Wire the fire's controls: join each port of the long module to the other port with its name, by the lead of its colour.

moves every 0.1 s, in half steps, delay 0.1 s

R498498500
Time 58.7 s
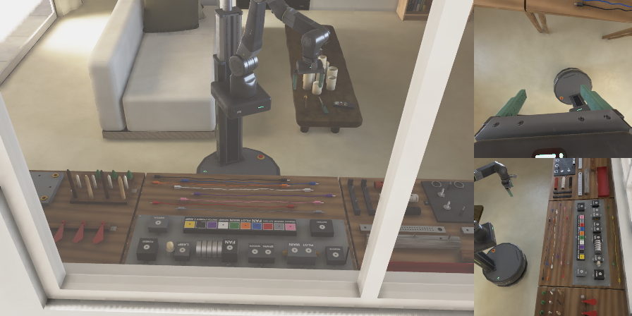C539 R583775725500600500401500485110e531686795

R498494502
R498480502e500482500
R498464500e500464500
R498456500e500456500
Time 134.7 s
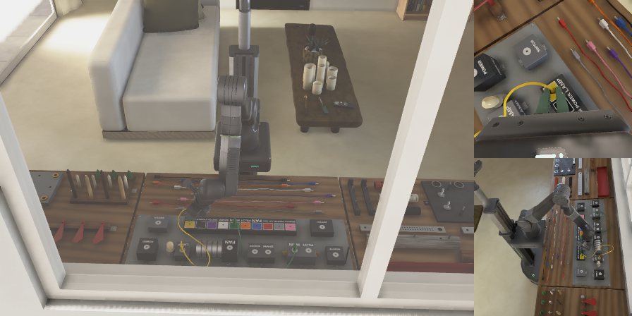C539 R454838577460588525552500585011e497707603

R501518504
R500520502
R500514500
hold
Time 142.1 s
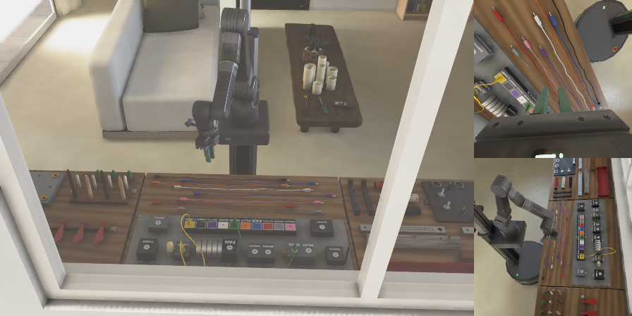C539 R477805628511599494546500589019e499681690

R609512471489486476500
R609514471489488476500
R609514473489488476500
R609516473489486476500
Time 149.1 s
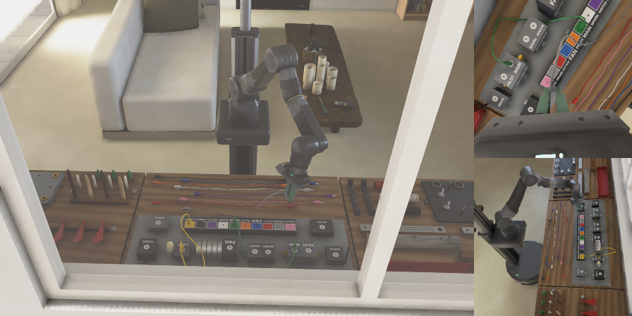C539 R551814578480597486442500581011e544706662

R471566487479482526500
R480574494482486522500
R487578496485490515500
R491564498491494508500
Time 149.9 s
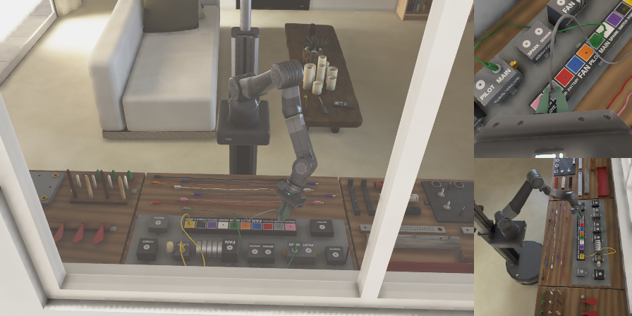C539 R545837575464587466431500572011e549718654

hold
R498510500
R498524500
R498526502
R498520502
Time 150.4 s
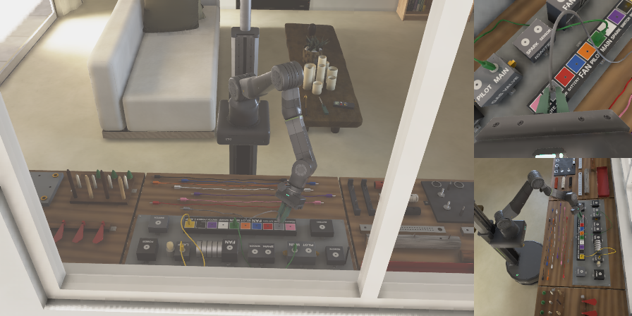C539 R545840574465587466431500572011e550720653

R498516502
R498514502
R498510502
hold
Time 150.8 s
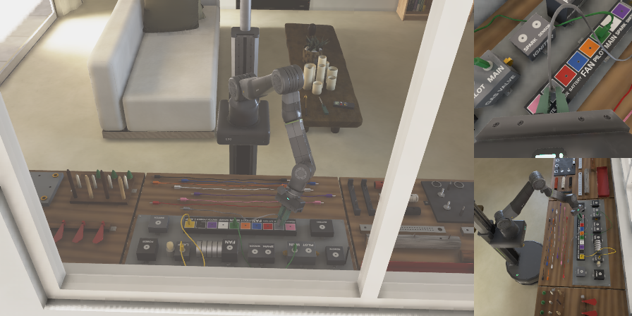C539 R545843574464587466431500572011e550723651

hold
R496516501
R496526499502500498500
R493534497
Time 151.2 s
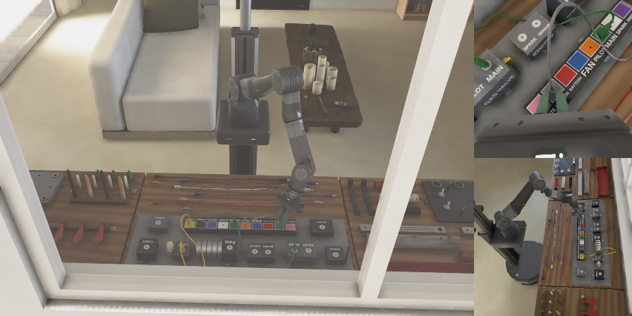C539 R545844575464587466431500572011e550723651

R493542495
R493544495503500495500
hold
hold
R493542495504500497500
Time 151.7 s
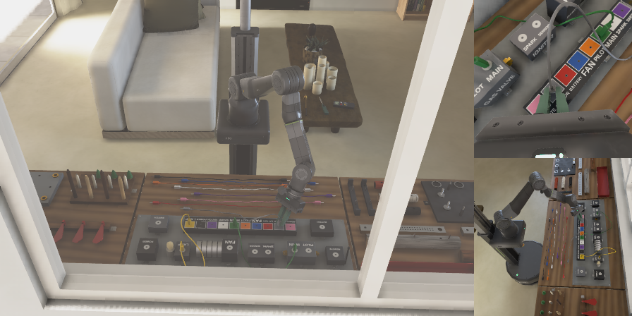C539 R545844575463586465431500572011e551724650

R493542495500500500500
R493542495
hold
R493538495
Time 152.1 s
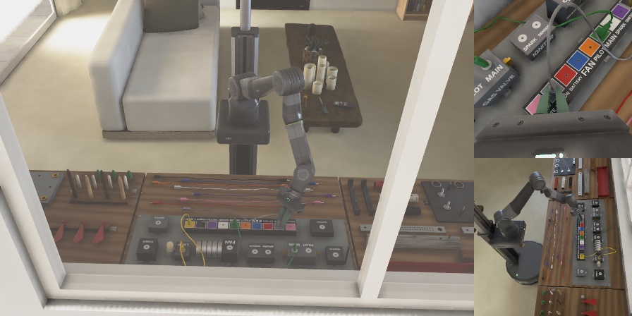C539 R545845575461585463431500573011e551725650

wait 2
R493542495504500497500
R491544494502500498500
hold
R499502496500500500500
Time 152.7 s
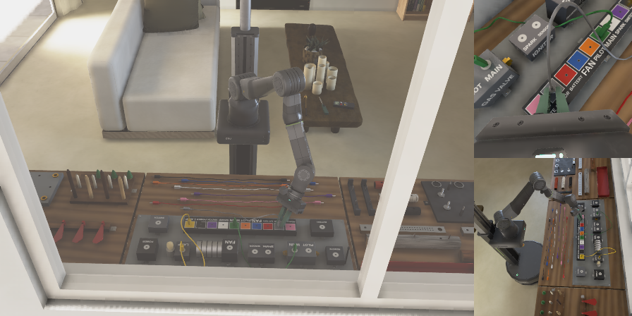C539 R545845575460584463431500573011e552726650

hold
hold
hold
hold
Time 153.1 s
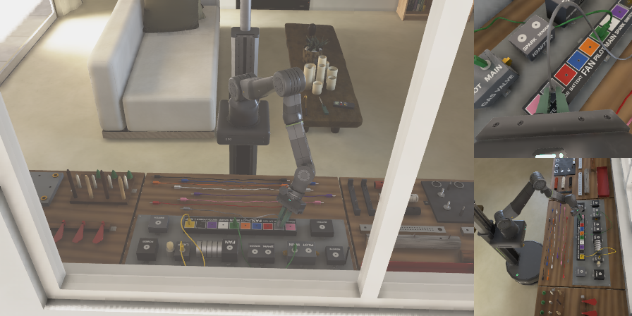C539 R545845575460584463432500573011e552725650

hold
R499502496498498500510
R500502498498498500508
hold
hold
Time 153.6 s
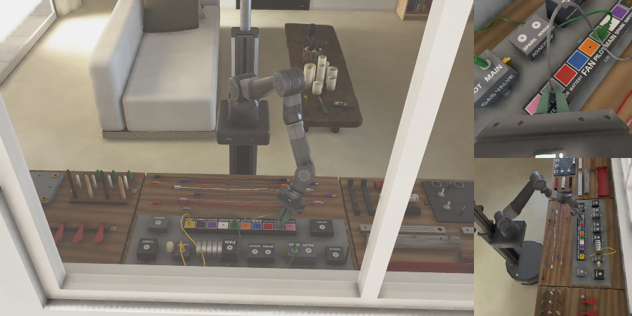C539 R545845574460584463431500573020e552725650

hold
R498498500
R498496500
R498494500
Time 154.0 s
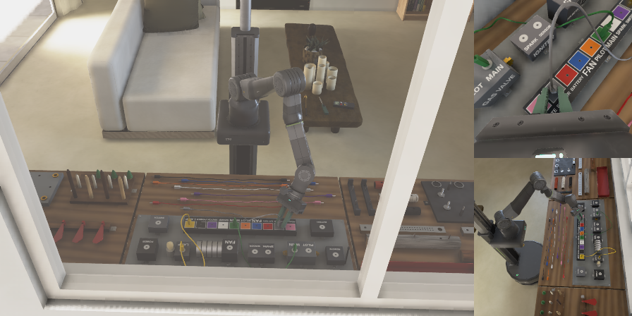C539 R545845574460584462431500572019e552725650

hold
hold
R498500502500500500481
hold
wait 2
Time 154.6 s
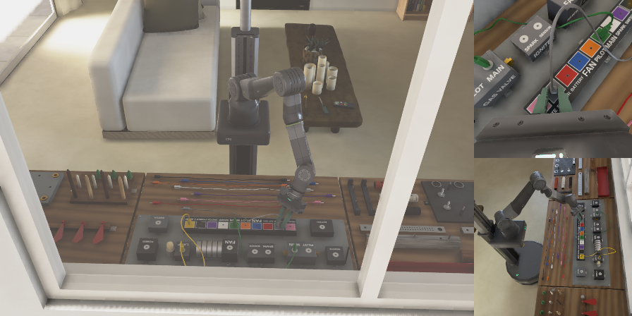C539 R545845574460584462431500572019e552725651

hold
hold
R500498498500498498500
hold
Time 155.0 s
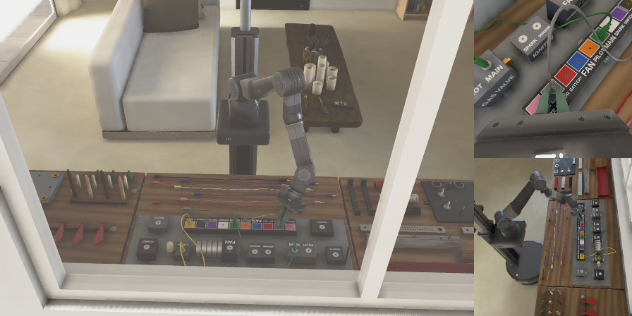C539 R545845574460584463431499572011e552725651

hold
hold
R500508498500500498500
R497518496
R495530493501500496500
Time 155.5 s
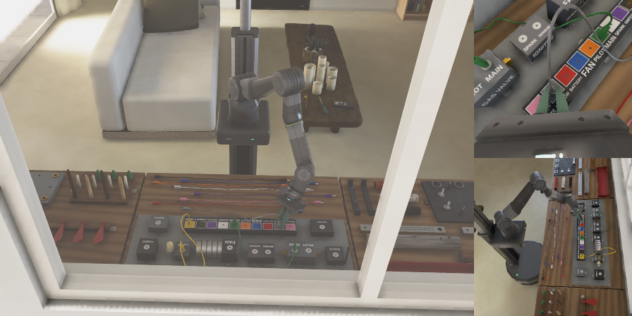C539 R545845574460584463431500572011e552725650

R494540491
hold
R494538491
hold
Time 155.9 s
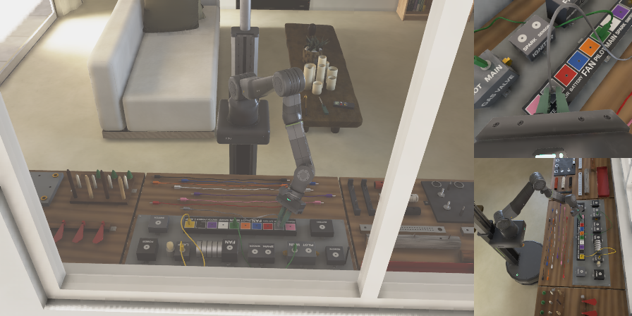C539 R545845574461584463431500573011e552726650

hold
R497520494500498498500
R502502498498498500500
R502500500
hold
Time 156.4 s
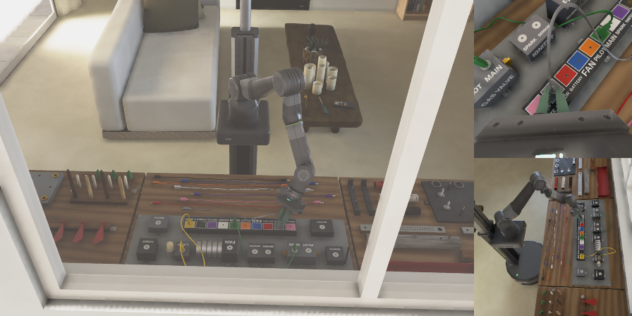C539 R545845574461584463431500573011e552725650

R500498498
hold
R500498498498498500510
R502498498498498500508
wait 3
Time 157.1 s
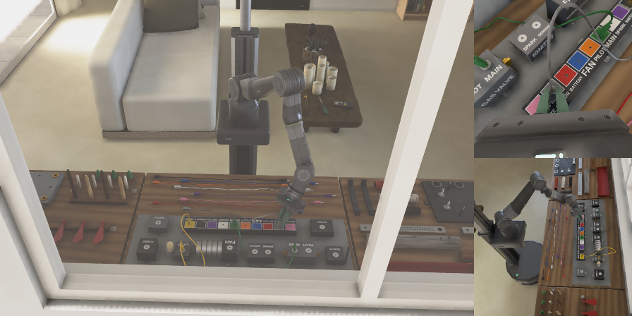C539 R545845574461584463431500573011e552725650

hold
hold
hold
hold
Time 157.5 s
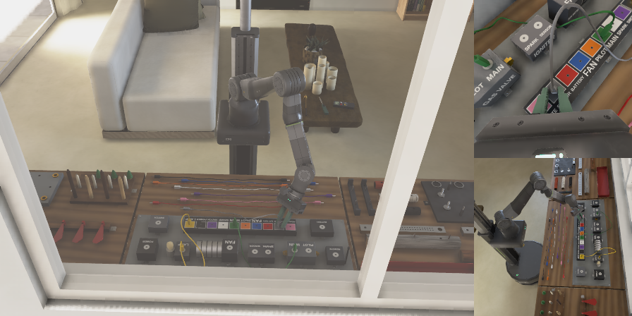C539 R545845574461584462431500572019e552725650

R503484507
R509466515
R516440519502498498500
R521420523504494497500
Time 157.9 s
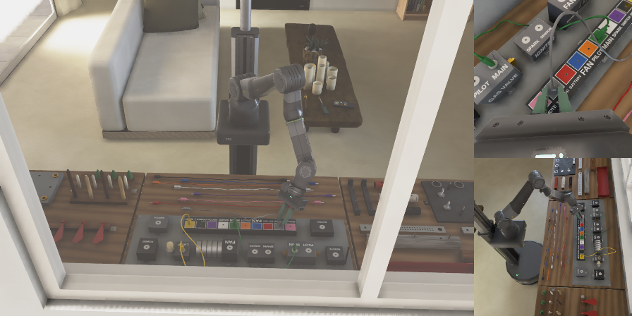C539 R547840576461584462430500572019e552722652

R516418519507484495500
R510424512510476490500
R501434508514472489500
R493440507516470489500
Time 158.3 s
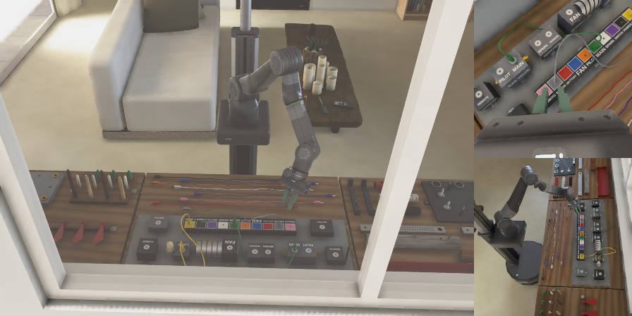C539 R550823579471588462421500561019e549708662

R483448507518468488500
R471454510519468490500
R459462512517468493500
R452472515519468492500
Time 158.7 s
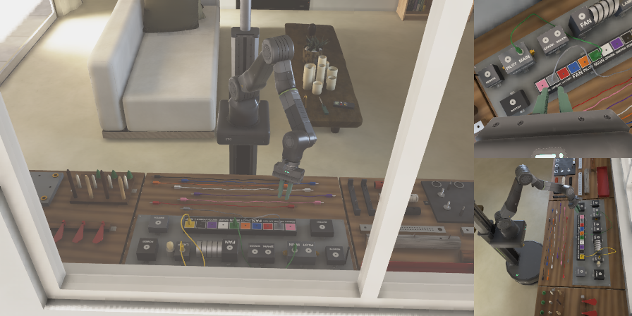C539 R546812580486594469409500541019e540699668

R446480516519468494500
R442486517519468494500
R443490519520468496500
R443494519520466498500
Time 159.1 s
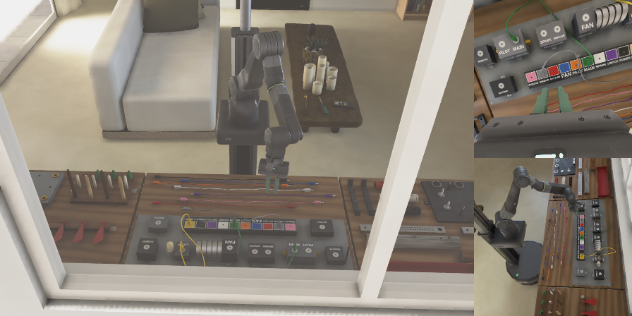C539 R534809584497598481402500518019e531695669

R442498517520466500500
R442500517520468500500
R442500517520468500500
R442500517519468503500
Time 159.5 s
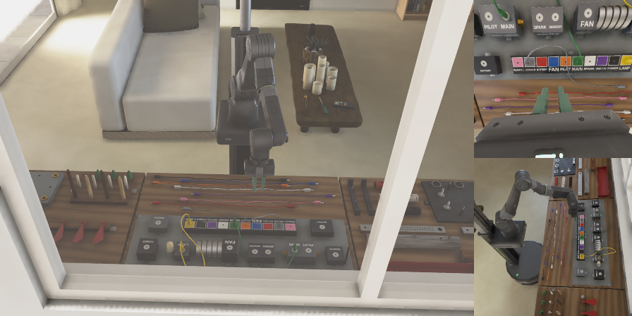C539 R521808587500600496400500493019e524696666

R445502519519468504500
R445504519520468506500
R442504517520470506500
R442504517520470506500
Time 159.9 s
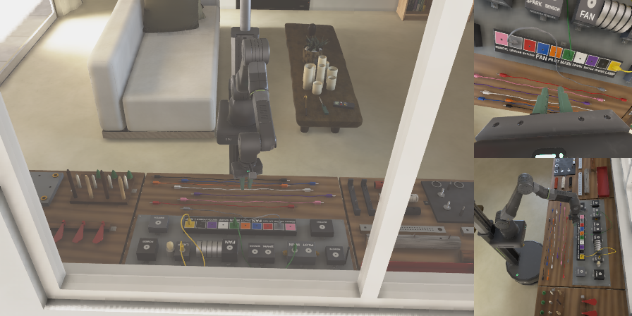C539 R509809591496599511405500469019e519699662

R445506519518468509500
R444508517516468511500
R444508517516468511500
R444510517516468511500
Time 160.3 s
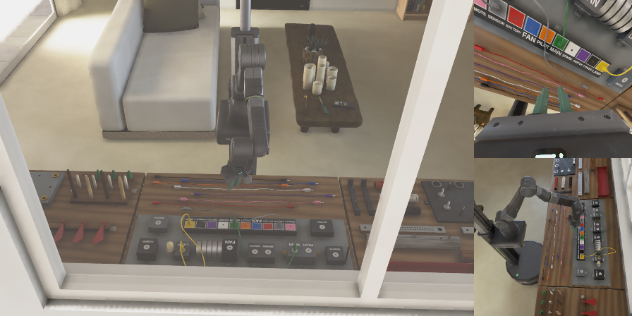C539 R496811594486596522415500447019e516702658

R446512516517468513500
R446514518515468513500
R446518518513468514500
R446518518513468516500
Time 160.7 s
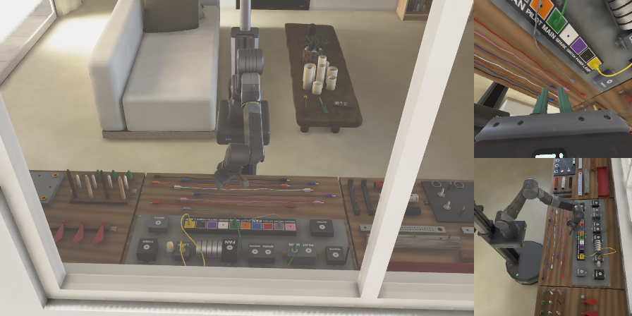C539 R484814597471591528431500428019e514706655

R448522516512468518500
R450526516512468518500
R454530515509468517500
R456534514507468517500
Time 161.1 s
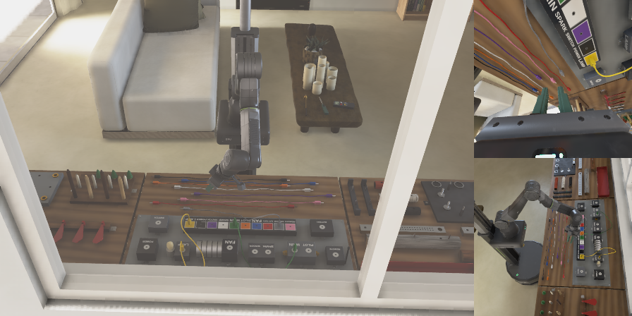C539 R473819600453584527451500413019e513708652

R460538514508468519500
R464542513508468519500
R467544510504470520500
R473548509504470520500
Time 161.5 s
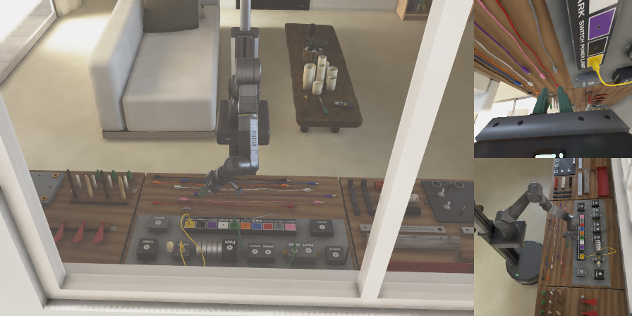C539 R464828603436575518473500404019e512712649

R481554508503470518500
R485556507501474516500
R491546504500482510500
R496532503499490506500
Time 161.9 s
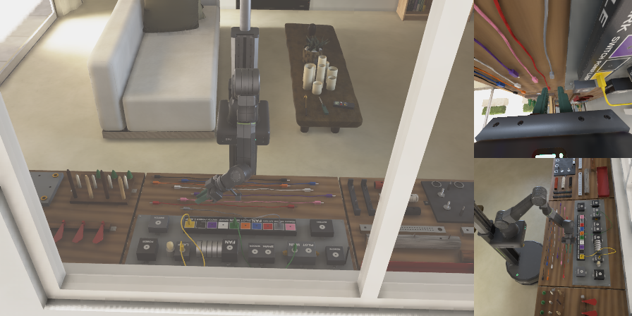C539 R460840604425566505493500400019e511720643

R500514502
R500504502
hold
hold
R482504503500502500500
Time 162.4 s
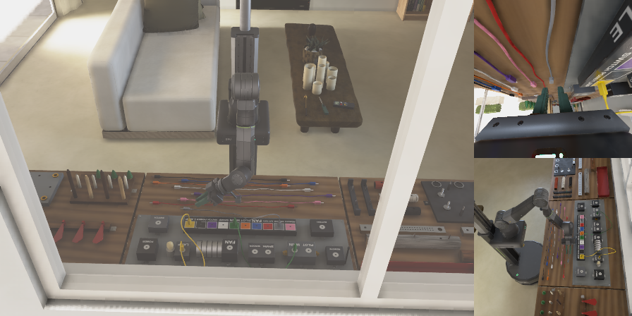C539 R460844604423564503496500400019e510724641

R465512507500506500500
R449520510500508498500
R447524508500508500500
R460530506500506500500
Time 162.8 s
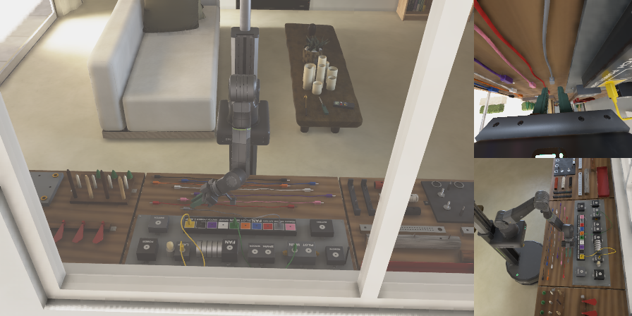C539 R453846605424565506492500400019e505726640

R482532503
R494522503500502500500
R500512502
hold
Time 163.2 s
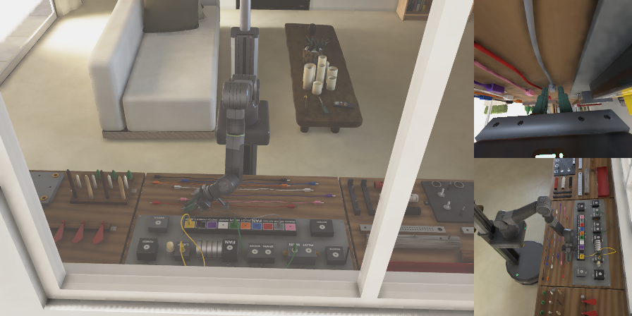C539 R447853605424565508489500401019e501732637

hold
R500500502500500500481
hold
hold
hold
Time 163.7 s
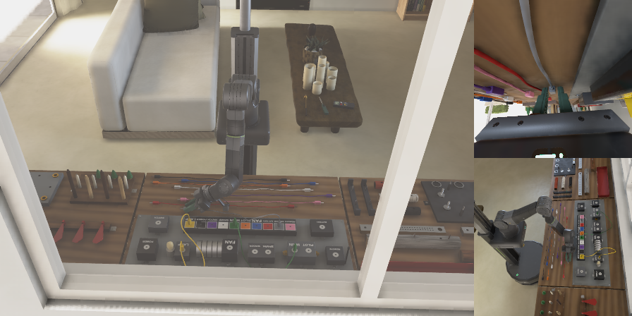C539 R447853605424564509489500401013e501733637

hold
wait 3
R502484502500500498500
R502464500499500494500
R506436497497504486500
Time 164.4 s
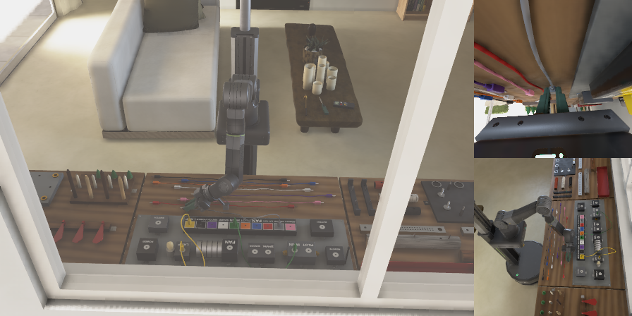C539 R448851605425565509489500401011e501732637

R511416494496508478500
R519408484496508470500
R526408477496508466500
R535414471493510465500
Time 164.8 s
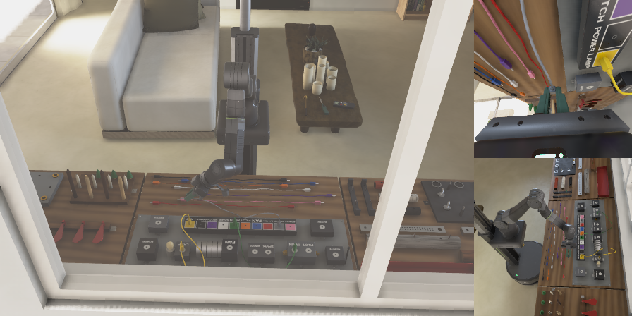C539 R451833603439578510484500401011e501716647

R542422464493510465500
R551432456493510465500
R557440448491510465500
R563450443491510465500
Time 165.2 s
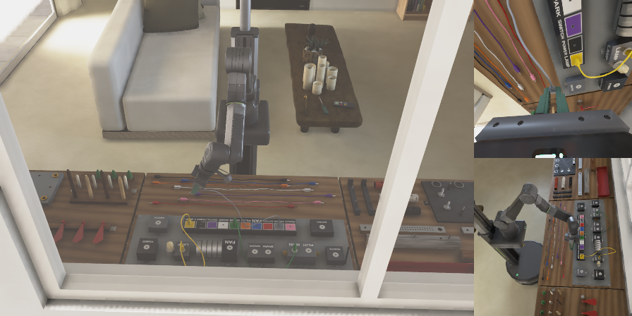C539 R460817593462592509477500403011e503705656

R566460443491510465500
R568470440489510465500
R570478438487510466500
R571484436487512466500
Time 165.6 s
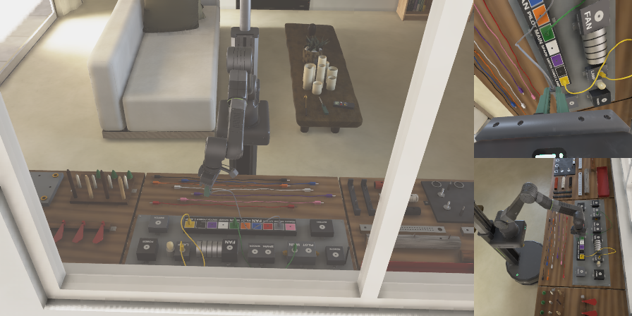C539 R475809580488599504469500405011e504705656

R571488436487510466500
R571494436487510466500
R573500435485510466500
R573506435485510466500
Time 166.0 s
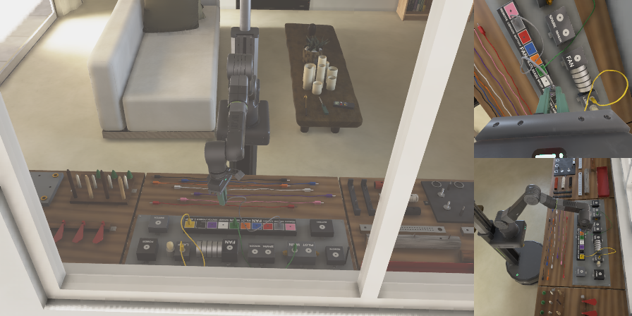C539 R491807565514599495462500408011e504709651

R572512438483510466500
R568524438483510466500
R564534441483512466500
R559550448481512467500
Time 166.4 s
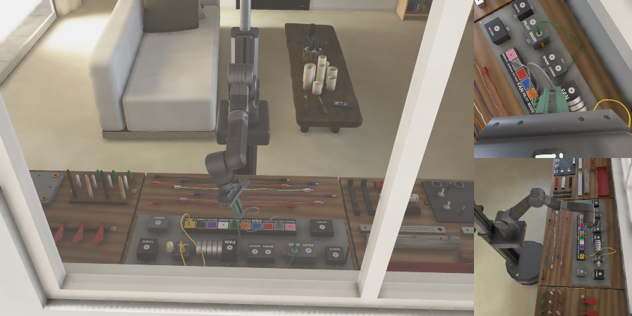C539 R507811551537591482455500410011e505717646

R551562456482510469500
R538576466485508476500
R526582477488508482500
R514568489494504489500
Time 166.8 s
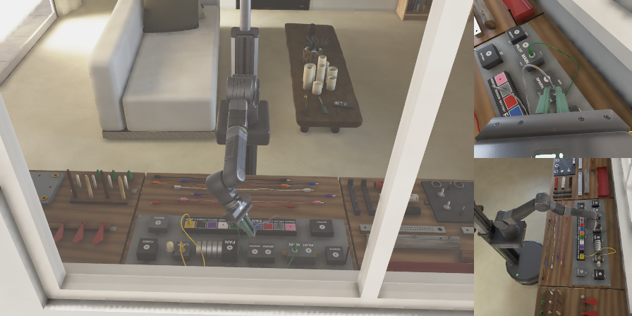C539 R518825542553579469450500414011e504728639

R504546497497502496500
R500522500
R501508504
hold
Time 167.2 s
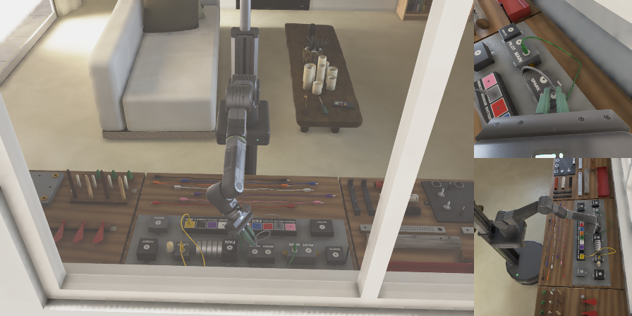C539 R519833540555576466448500414011e503734636

hold
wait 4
R501498504
hold
hold
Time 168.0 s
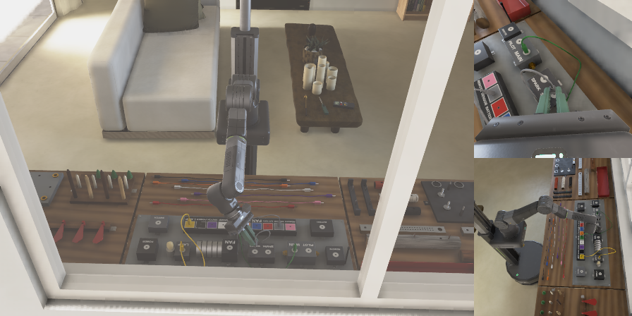C539 R519834541555576467448500414011e503734636

hold
R500510500
R500524498
R500528500
R500522502
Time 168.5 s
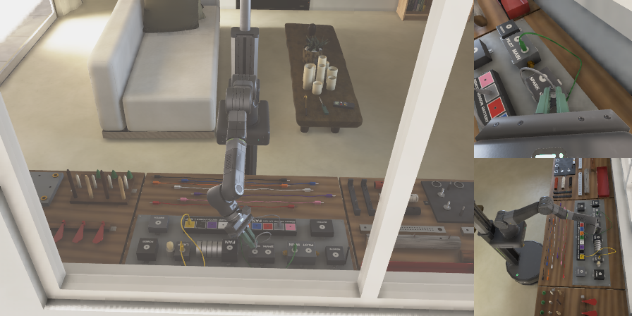C539 R519837540555577467448500414011e503736635

R500516502
R500514502
R500512502
hold
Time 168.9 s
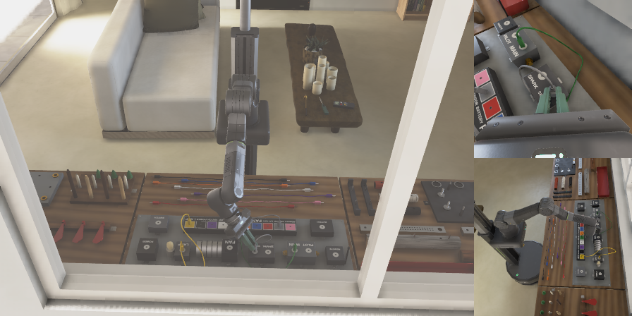C539 R519840540555576466448500414011e503739634

hold
R502514500
R504524499502500502500
R506532497503500504500
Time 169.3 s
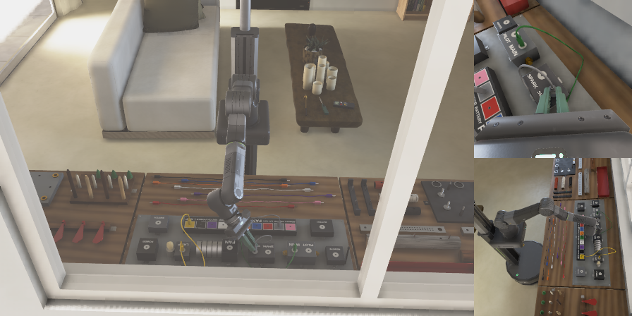C539 R519841540556576466448500414011e503740633

R507538497
R507532497
hold
hold
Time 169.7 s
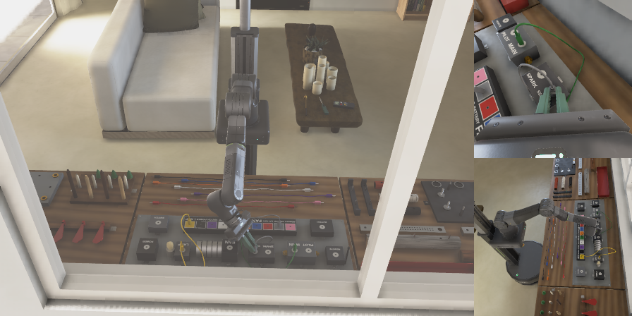C539 R519842540556576467449500414011e503742633

R504514499
R500498500500502502500
R500494502500500500500
hold
hold
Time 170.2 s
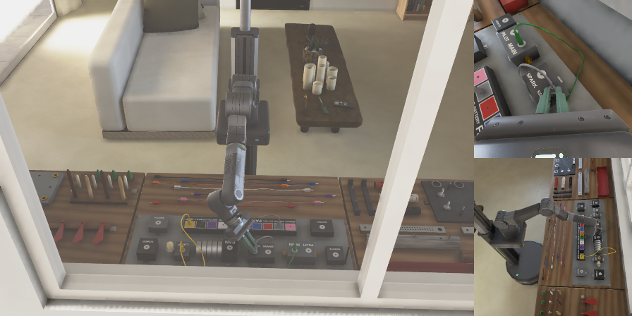C539 R519842540555577467448500414011e503740633

R502494502498500500510
R502494500498500500508
hold
hold
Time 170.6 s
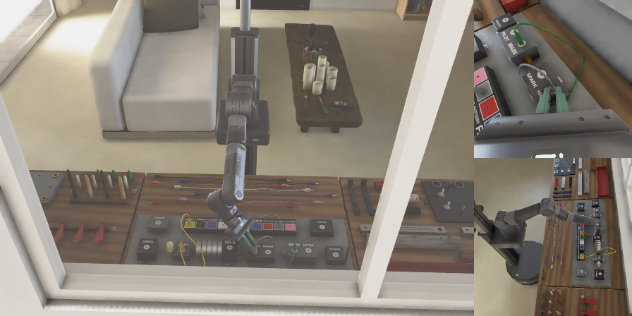C539 R519842540555577467449500414011e503740633

hold
hold
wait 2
R491484508
R482466514
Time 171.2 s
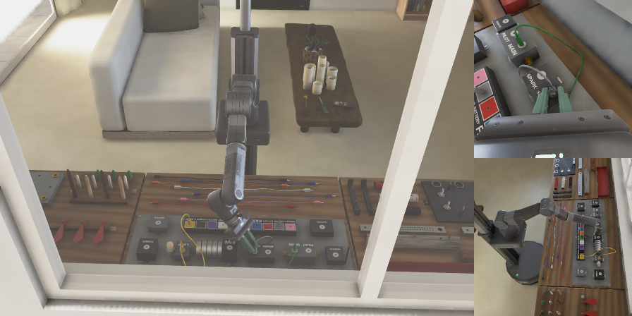C539 R519841540555576467449500414019e503740633

R473438519502500502500
R468418522505498505500
R471406520509494515500
R475406521512492522500
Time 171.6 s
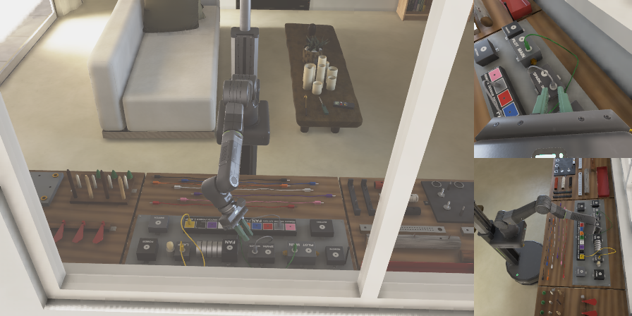C539 R512827544553579469449500414019e501730638

R471416528515490528500
R459434540516488532500
R443456552517486534500
R432472562517486534500
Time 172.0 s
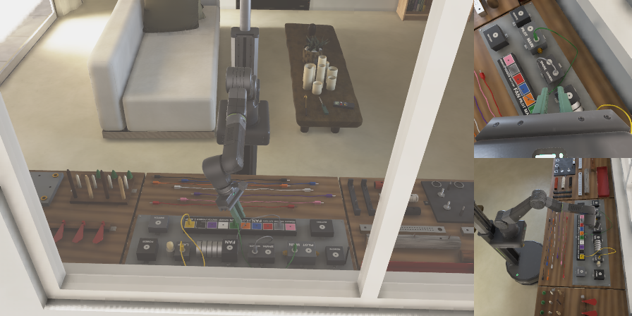C539 R504810551537591482457500410019e503719644

R427486567515488534500
R426494569515488534500
R424500569515488534500
R423504568513488536500
